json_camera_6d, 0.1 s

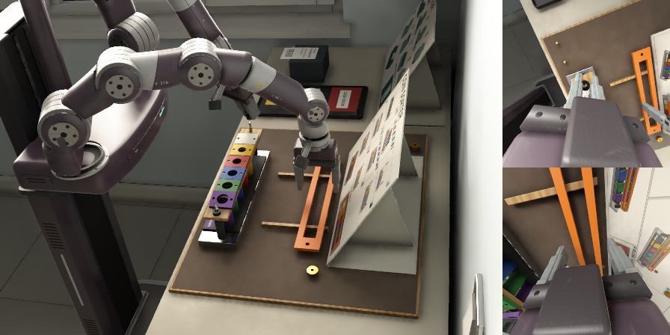R 162 41 1572, 12 79 60, 96 5 -26, 76. L -1 -146 1697, 36 56 75, 72 35 -60, 17. Base. Camera 1071, -12 -79 -60
{"right": {"position": [0.162, 0.041, 1.572], "rotation": [0.235, -0.609, 0.757, 0.964, 0.050, -0.260], "gripper": 0.076}, "left": {"position": [-0.001, -0.146, 1.697], "rotation": [0.600, -0.749, 0.281, 0.717, 0.347, -0.604], "gripper": 0.017}, "base": [0.000, 0.000, 0.000]}

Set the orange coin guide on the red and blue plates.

{"right": {"position": [0.163, 0.042, 1.572], "rotation": [0.235, -0.611, 0.756, 0.964, 0.047, -0.261], "gripper": 0.076}, "left": {"position": [-0.003, -0.142, 1.699], "rotation": [0.603, -0.745, 0.285, 0.716, 0.348, -0.606], "gripper": 0.011}, "base": [0.000, 0.000, 0.000]}
